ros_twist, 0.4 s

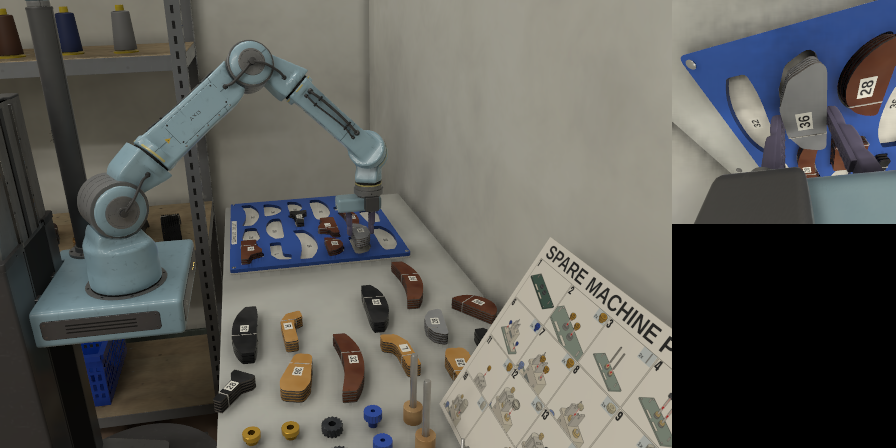R 613 115 833, 0 0 -100, -100 -1 0, 41. Base. Camera 350 -1164 1367, 13 92 -37, 99 -15 -3

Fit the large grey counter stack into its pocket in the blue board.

twist: {linear: {x: 0.000, y: 0.000, z: -0.035}, angular: {x: 0.00, y: 0.00, z: 0.00}}
gripper: {position: 0.032}
cmd_vel: {linear: {x: 0.000, y: 0.000}, angular: {z: 0.000}}
